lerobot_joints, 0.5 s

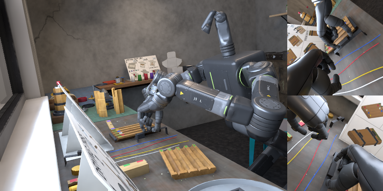R joints 82 15 -66 109 43 -94 76, 500 58 50, -3 21 -98, 99 12 0, 35, tips 15 12 125, 15 81 125, 6 44 75, -10 40 66, -21 39 60. L joints 78 51 -53 105 90 -70 -33, 536 171 69, 25 0 -97, -24 97 -6, 4, tips 18 -33 107, 18 -61 108, 6 -44 75, -10 -40 66, -21 -39 60. Torso joints 170. Base. Camera 793 1083 390, -26 -95 -18, -95 28 -12
{"right_j1.pos": 81.8, "right_j2.pos": 14.9, "right_j3.pos": -66.1, "right_j4.pos": 108.7, "right_j5.pos": 43.2, "right_j6.pos": -93.6, "right_j7.pos": 76.4, "right_grip.pos": 37, "right_thumb_x.pos": 14.9, "right_thumb_y.pos": 12.1, "right_thumb_z.pos": 124.5, "right_index_x.pos": 15.2, "right_index_y.pos": 81.2, "right_index_z.pos": 125.2, "right_middle_x.pos": 6.3, "right_middle_y.pos": 43.5, "right_middle_z.pos": 74.5, "right_ring_x.pos": -9.7, "right_ring_y.pos": 40.2, "right_ring_z.pos": 66.2, "right_little_x.pos": -21.3, "right_little_y.pos": 39.3, "right_little_z.pos": 59.6, "left_j1.pos": 78.2, "left_j2.pos": 51.2, "left_j3.pos": -53.0, "left_j4.pos": 104.5, "left_j5.pos": 89.8, "left_j6.pos": -70.2, "left_j7.pos": -33.5, "left_grip.pos": 5, "left_thumb_x.pos": 17.6, "left_thumb_y.pos": -32.9, "left_thumb_z.pos": 106.5, "left_index_x.pos": 18.0, "left_index_y.pos": -60.7, "left_index_z.pos": 107.6, "left_middle_x.pos": 6.5, "left_middle_y.pos": -43.8, "left_middle_z.pos": 74.5, "left_ring_x.pos": -9.8, "left_ring_y.pos": -40.1, "left_ring_z.pos": 66.2, "left_little_x.pos": -21.5, "left_little_y.pos": -39.1, "left_little_z.pos": 59.8, "t1.pos": 170.2, "forward.pos": 0.0, "left.pos": 0.0, "turn_left.pos": 0.0}

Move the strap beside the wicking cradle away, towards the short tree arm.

{"right_j1.pos": 81.8, "right_j2.pos": 14.9, "right_j3.pos": -66.2, "right_j4.pos": 108.6, "right_j5.pos": 43.1, "right_j6.pos": -93.5, "right_j7.pos": 76.4, "right_grip.pos": 26, "right_thumb_x.pos": 14.8, "right_thumb_y.pos": 19.1, "right_thumb_z.pos": 124.6, "right_index_x.pos": 15.3, "right_index_y.pos": 73.5, "right_index_z.pos": 125.2, "right_middle_x.pos": 6.3, "right_middle_y.pos": 43.5, "right_middle_z.pos": 74.6, "right_ring_x.pos": -9.8, "right_ring_y.pos": 40.2, "right_ring_z.pos": 66.4, "right_little_x.pos": -20.9, "right_little_y.pos": 39.5, "right_little_z.pos": 59.8, "left_j1.pos": 78.1, "left_j2.pos": 51.2, "left_j3.pos": -53.0, "left_j4.pos": 104.5, "left_j5.pos": 89.8, "left_j6.pos": -70.2, "left_j7.pos": -33.5, "left_grip.pos": 5, "left_thumb_x.pos": 17.4, "left_thumb_y.pos": -32.2, "left_thumb_z.pos": 106.1, "left_index_x.pos": 18.2, "left_index_y.pos": -60.9, "left_index_z.pos": 107.4, "left_middle_x.pos": 6.4, "left_middle_y.pos": -43.9, "left_middle_z.pos": 74.6, "left_ring_x.pos": -9.8, "left_ring_y.pos": -39.9, "left_ring_z.pos": 66.5, "left_little_x.pos": -21.2, "left_little_y.pos": -38.4, "left_little_z.pos": 59.6, "t1.pos": 170.2, "forward.pos": -0.1, "left.pos": 0.0, "turn_left.pos": 0.0}
